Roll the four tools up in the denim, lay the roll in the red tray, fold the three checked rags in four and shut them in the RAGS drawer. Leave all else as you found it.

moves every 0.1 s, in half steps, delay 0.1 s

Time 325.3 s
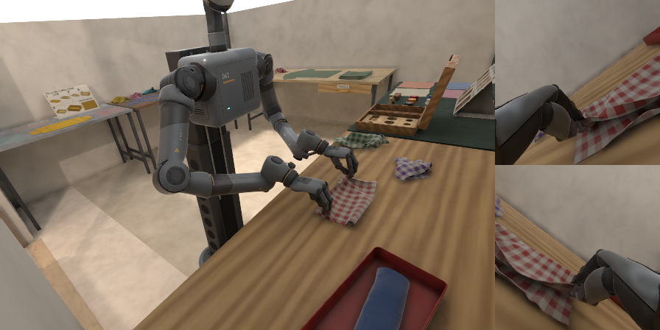C528 R550635415541587473569450448000t517541624i524551625m506548625r487548621e434586403 L588635464542587473427550547000t515460623i524449625m506449625r487452621e521596573

hold
hold
hold
hold
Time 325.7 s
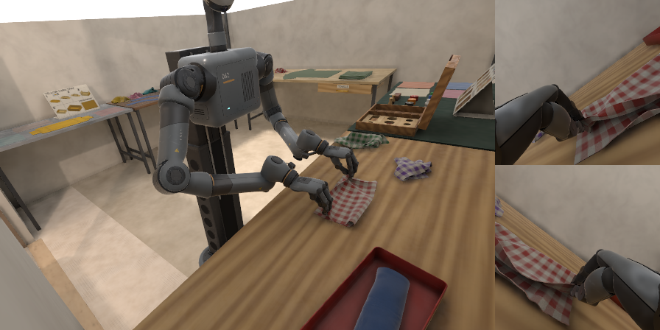C528 R550635415541587473569450448000t517541624i524551625m506548625r487548621e434586403 L588635464542587473427550547000t515460623i524449625m506449625r487452621e521596573

hold
hold
hold
hold
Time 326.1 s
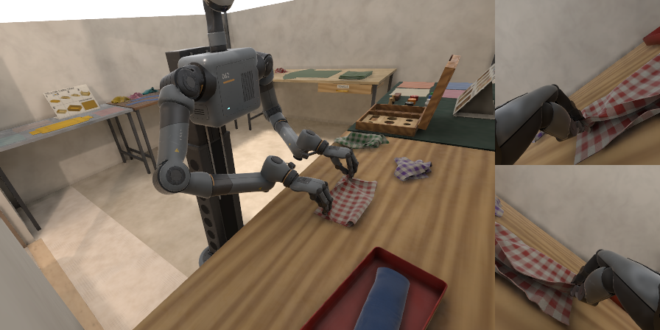C528 R550635415541587473569450448000t517541624i524551625m506548625r487548621e434586403 L588635464542587473427550547000t515460623i524449625m506449625r487452621e521596573

hold
hold
hold
hold
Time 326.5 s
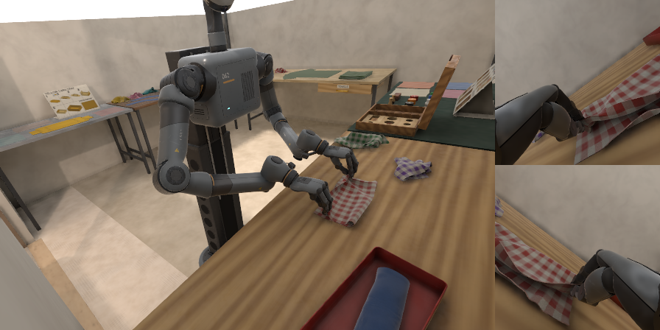C528 R550635415541587473569450448000t517541624i524551625m506548625r487548621e434586403 L588635464542587473427550547000t515460623i524449625m506449625r487452621e521596573

hold
hold
hold
hold
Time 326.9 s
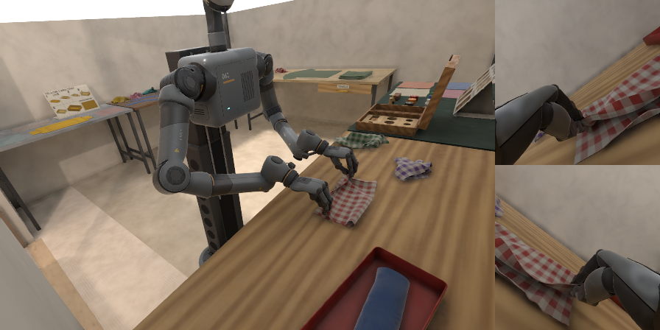C528 R550635415541587473569450448000t517541624i524551625m506548625r487548621e434586403 L588635464542587473427550547000t515460623i524449625m506449625r487452621e521596573

hold
hold
hold
hold
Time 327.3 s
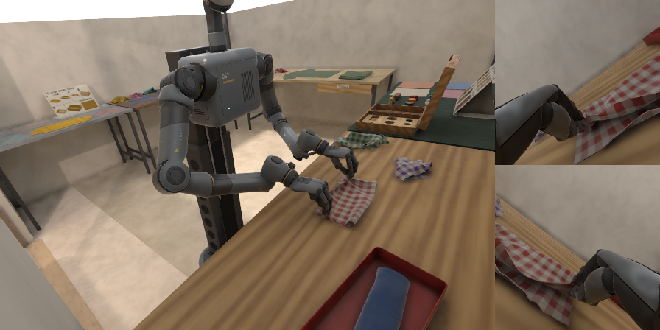C528 R550635415541587473569450448000t517541624i524551625m506548625r487548621e434586403 L588635464542587473427550547000t515460623i524449625m506449625r487452621e521596573

hold
hold
hold
hold
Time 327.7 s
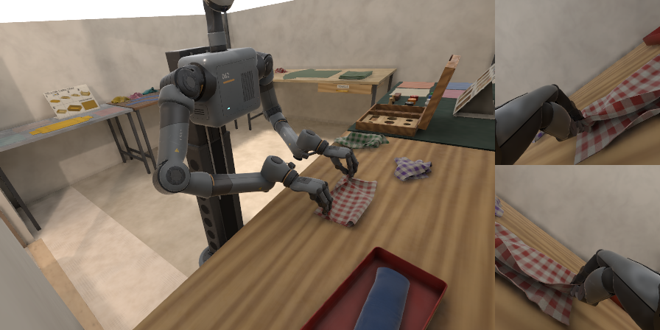C528 R550635415541587473569450448000t517541624i524551625m506548625r487548621e434586403 L588635464542587473427550547000t515460623i524449625m506449625r487452621e521596573

hold
hold
hold
hold
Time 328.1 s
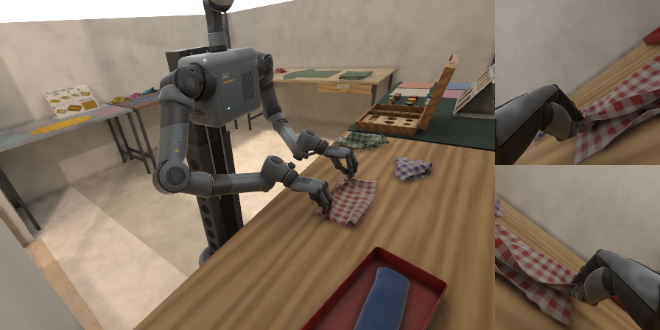C528 R550635415541587473569450448000t517541624i524551625m506548625r487548621e434586403 L588635464542587473427550547000t515460623i524449625m506449625r487452621e521596573

hold
hold
hold
hold
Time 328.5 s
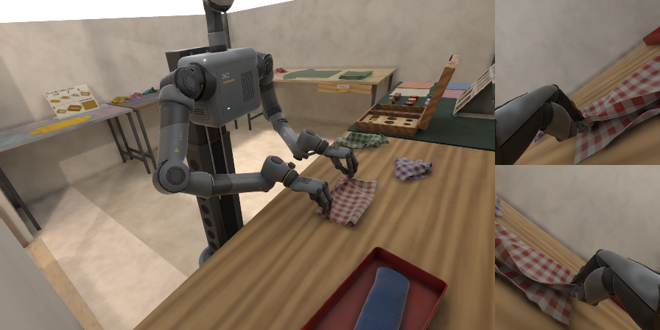C528 R550635415541587473569450448000t517541624i524551625m506548625r487548621e434586403 L588635464542587473427550547000t515460623i524449625m506449625r487452621e521596573

hold
hold
hold
R496508502 L497506503
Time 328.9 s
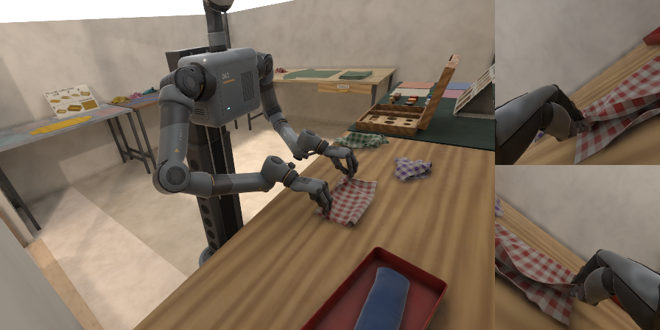C528 R550635415541587473569450448000t517541624i524551625m506548625r487548621e434586403 L588635464542587473427550547000t515460623i524449625m506449625r487452621e521596573

R493512505502500501500 L495510506502500501500
R491514508 L494512508
R491512508502500501500 L495512506500500503500
R490512505503500503500 L495514506502500504500
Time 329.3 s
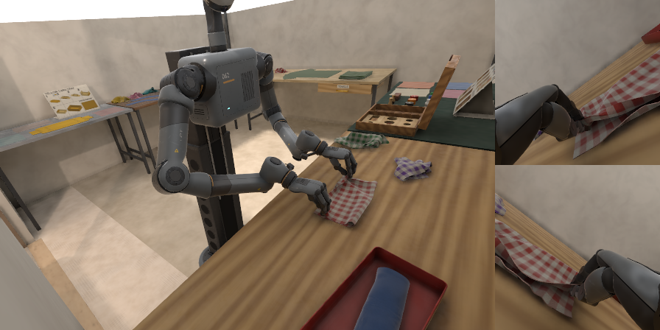C528 R549637416541587473570451447000t517541624i524551625m506548625r487548621e433587403 L587637466541587474426549547000t515460623i524449625m506449625r487452621e521596573

R492512506 L495514506
R495510503
hold
hold
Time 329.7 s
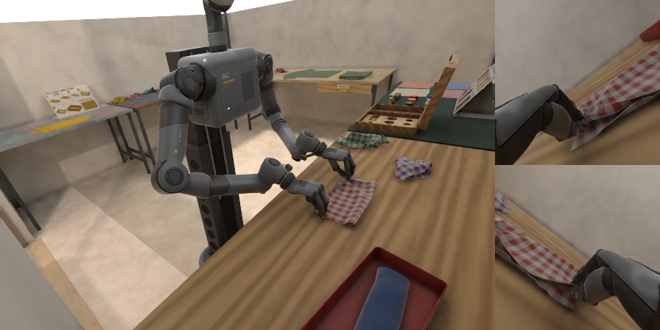C528 R547639417540588475570453447000t517541624i524551625m506548625r487548621e432587404 L586639466540588475426547547000t515460623i524449625m506449625r487452621e520596574

hold
R499502502502500504500t504524489m500492496 L500502500503498505500t505475489m500507496
R497500503504500508500t502514494i499493497m500500498r499506500 L499502502505498510500t503485493i499508496m500501498r499494500
R497498503507502511500t501496498i501508500m500514500r499511500 L496500502510500513500t502503499i501491501m500490500r499489500
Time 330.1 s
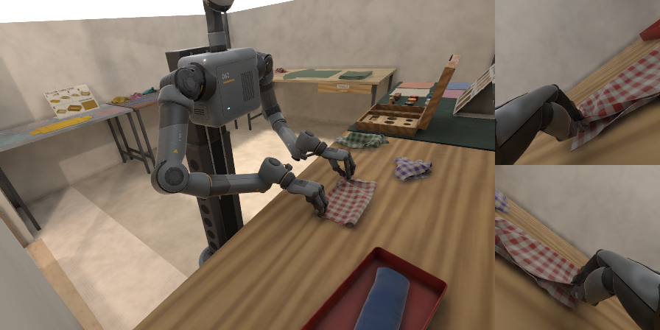C528 R547639417538589475571455446000t517541624i524551625m506548625r487548621e432587404 L586639466538590476424545547000t515460623i524449625m506448625r487452621e520596574

R497498503508502515500t500485500i502517500m500523502r498523502e508494491 L496500502513502519500t501515500i502484500m500483500r498477502
R496500505510500516500t501482501i502516499m500518500r499516500 L496500502513500522500t501517501i502481500m500484500r499484500
R496500505510500516500t500486501i501513499 L496502502513500522500i501489499m500491500
R495500503510500516500t500495500i500505500m500502499 L494502500513500519500t500505500e534494494
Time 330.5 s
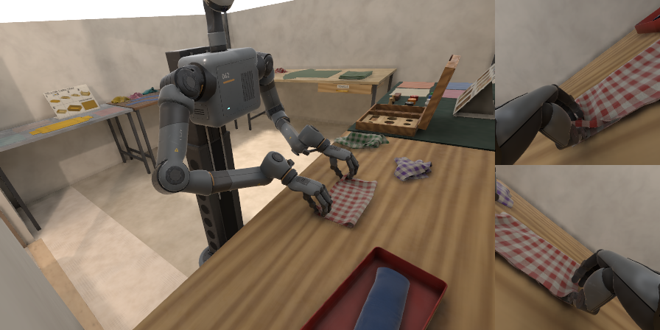C528 R546639418528594481575466443024t517527623i525566624m506568625r486568622e434586402 L585639467525596484419530551025t517473623i525432625m506432624r486432622e525595573

R495498503510500516500 L493502502513500519500i500501499
R496500505510500516500 L495502503513500522500i500501500
R496500505508502515500 L496500502513500522500
R497500503508502512500 L497500500510500516500
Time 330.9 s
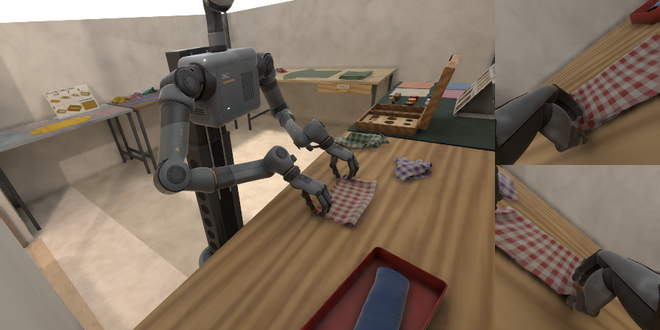C528 R545639419517598488578480441029t517524623i526569625m506569625r485569621e436585401 L583639468510599493416512553028t517476623i526431624m506431624r485431621e531594571

R499500502506500508500 L499502502507500511500
R499500502503500505500 L499502502503500505500
hold
hold
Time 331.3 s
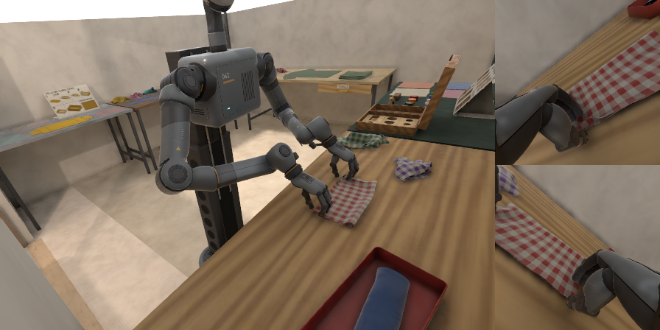C528 R544638420511599492579487440029t517524623i526569625m506569625r485569621e437585400 L582639469503600498415504553028t517476623i526431625m506431624r485431621e534594569

hold
R499492502500498500500t500494500i501506500m500506500r499507500 L500490500500502500500t500506500i501494500m500494500r499494500
R497480503502496501500t500489500i501511500m500512500r499512500 L497478503
R497470503502494504500t500484500i501516500m500516500r499516500e503482481 L496468505500502500500
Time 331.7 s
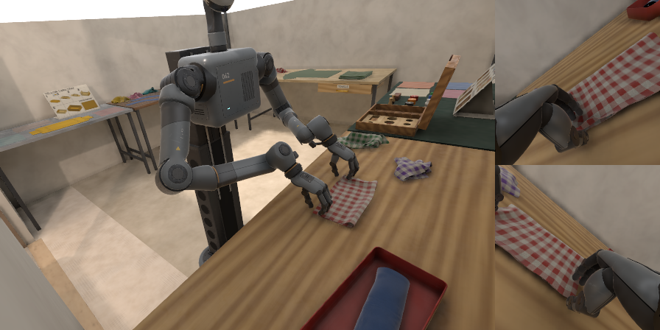C528 R544637420511599492579487441035t517521623i526573625m506573625r485573621e437585400 L582637468503600498416504554034t517478623i526428625m506428624r485428621e534594569

R500468503503490505500t500484500i501515500m500515500r499515500 L496464507
R505474504503486505500 L501468508500504500500
R509480505502482504500t500495500 L504476511501506498500
R513486506500478503500 L507480514500506500500
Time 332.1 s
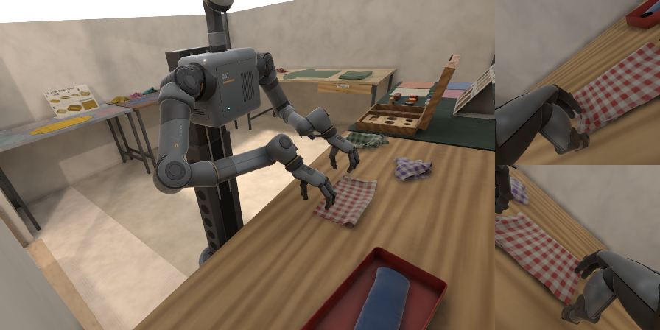C528 R544630421508600495585491447069t517504623i527589625m506589625r484590621e438581397 L582630470503600497417504556040t516482623i526425625m506425624r485425621e536592571

R518486510502474501500 L510482516500506500500
R522488511503470503500 L512484520498506499500
R525490511502466504500 L513486522497506497500
R527492512500464503500 L513490524498506499500
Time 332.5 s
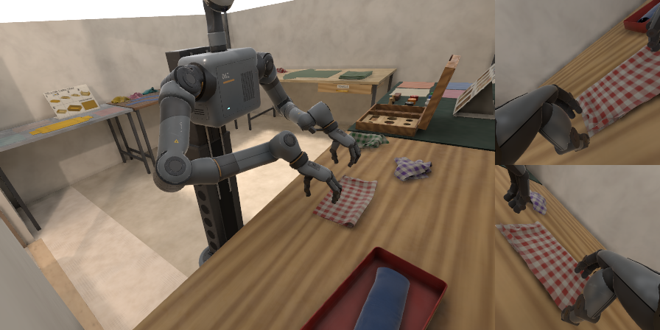C528 R548627423506600498594493466070t517504623i527590625m506590625r484590621e440577393 L584626474504600497420505559040t516482623i526425625m506425624r485425621e537590575

R530494515500464503500 L513490524500508497500
R531496513500464503500 L515490526498508496500
R530496515502462501500e532466480 L518490525497508497500
R528498513502464501500 L516492524498508499500
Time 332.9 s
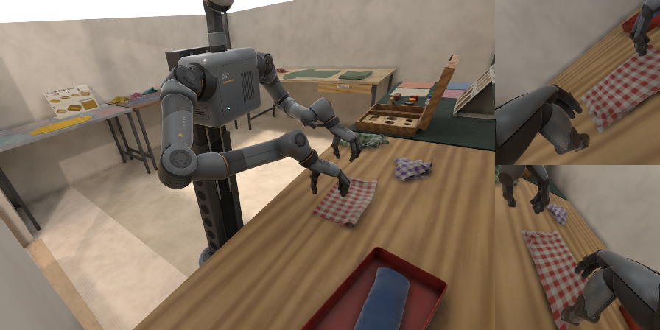C528 R555626426504600499600496493070t517504623i527590625m506590625r484590621e446572389 L587623479506600495423508564040t516482623i526425625m506425624r485425621e537585582

R528498510500466503500 L515492523498508499500e507472526
R527500512500466503500 L515494523498506499500e504472527
R527500512500468500500 L515494523498506499500
R524502512500468500500 L513494522498506499500
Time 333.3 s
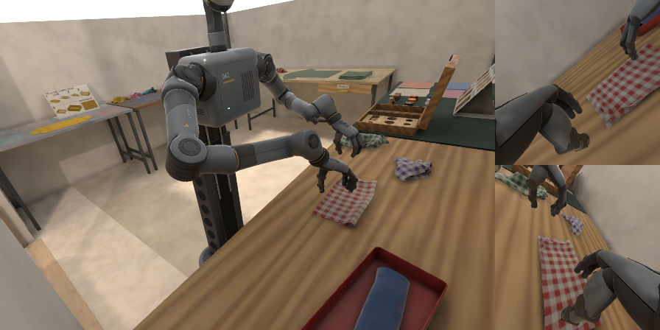C528 R561625429503600500598497519070t517504623i527590625m506590625r484590621e454564386 L591621484506600494427509568040t516482623i526425625m506425624r485425621e537579587

R524504512500468503500 L512492520498506499500
R527504512500468503500 L513494522500508497500
R527506512499470502500 L515494523500508497500
R527506512499470502500 L515494523498506499500
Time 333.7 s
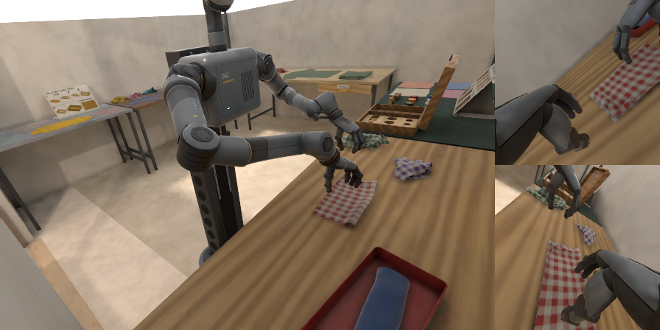C528 R566626431501600501591499542070t517504623i527590625m506590625r484590621e463558385 L594619489507599492431511572040t516482623i526425625m506425624r485425621e537574592

R524506512499468502500 L513494522498506499500
R525506511500468500500 L513496522498508499500
R525510511500468500500 L513496522498508499500
R527510512500468500500 L513498522498506499500
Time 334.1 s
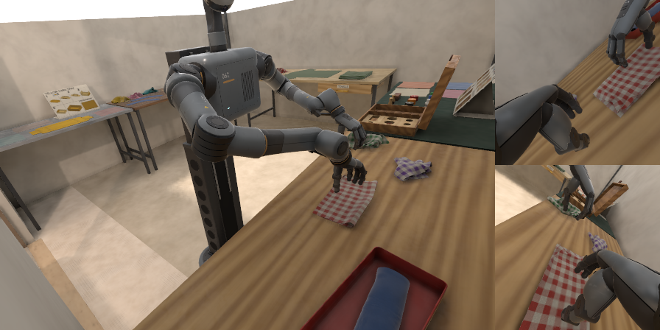C528 R572627433500600500578499562070t517504623i527590625m506590625r484590621e473553386 L597617493508599491435512575040t516482623i526425625m506425624r485425621e537568596

R527510512499470502500 L513498522498506499500
R521510510499476502500 L511498517498506499500
R515508507500482500500 L508498512498504499500
R507504504500490500500
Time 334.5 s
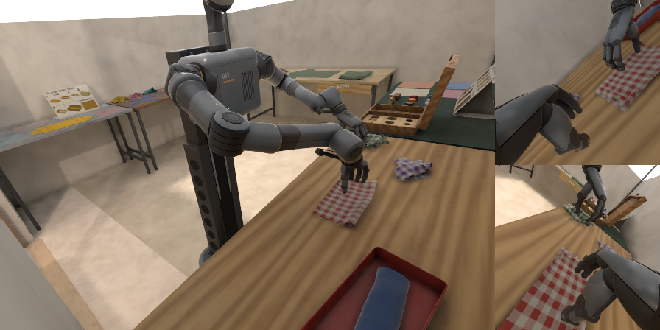C528 R577629436499600500564500577070t517504623i527590625m506590625r484590621e482553391 L600616497508599489439514578040t516482623i526425625m506425624r485425621e537562599

L502502501
L500502500
hold
R500504500
R500514500
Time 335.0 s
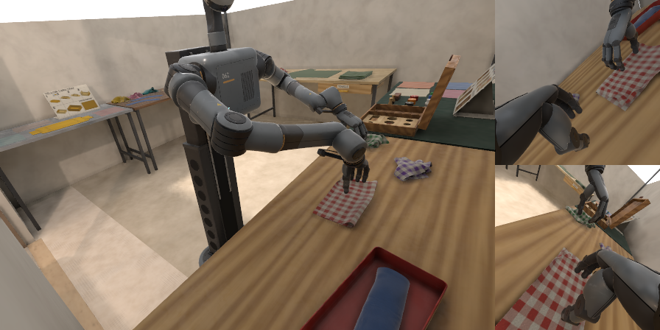C528 R577629436499600500562500579070t517504623i527590625m506590625r484590621e483554392 L600616498508599489439514578040t516482623i526425625m506425624r485425621e537562600

R500528500
R500538500497500500500e508510509
R500542500e509510511
R500538500
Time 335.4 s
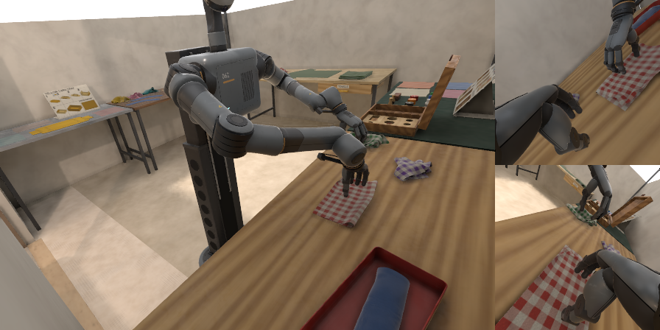C528 R577634436499600499562501578070t517504623i527590625m506590625r484590621e484556394 L600616498508599489439514578040t516482623i526425625m506425624r485425621e537562600

R500532500
R499522502
R500516500
R500510500
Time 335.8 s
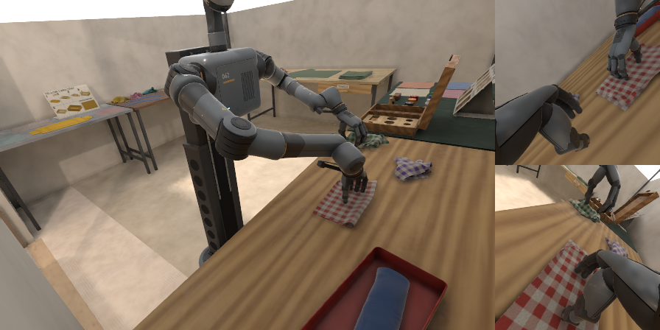C528 R577640436499600499562501579070t517504623i527590625m506590625r484590621e485559396 L600616498508599489439514578040t516482623i526425625m506425624r485425621e537562600

R500506500
hold
hold
R498508499503500500500m500501500
R500508497504500498500
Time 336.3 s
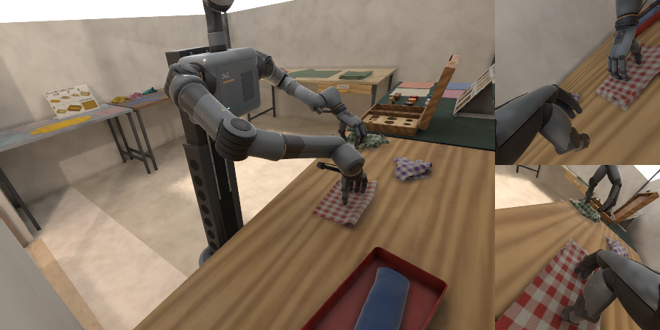C528 R577641436500600499562501578070t517504623i527590625m506589624r484590621e485559396 L600616498508599489439514578040t516482623i526425625m506425624r485425621e537562600

hold
R498508499
hold
hold
